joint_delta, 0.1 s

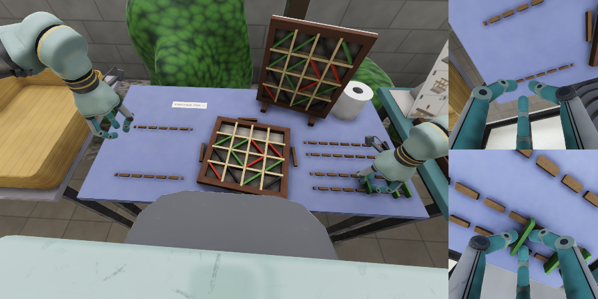R joints 90 76 -119 109 -121 75 -75, 374 -445 22, 0 0 -100, 0 -100 0, 21, tips 0 -18 146, 16 9 146, -16 9 147. L joints 98 65 -99 119 -121 106 -58, 414 326 176, 0 0 -100, 21 -98 0, 21, tips 0 18 147, 17 -9 147, -16 -9 147. Torso joints 378. Base. Camera 95 4 599, 54 4 -84, 7 -100 0

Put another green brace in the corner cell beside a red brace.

R500500500500500499500495t500504500i497498500m504498500 L500500500500500500500499i500500500m500500500 B500500500
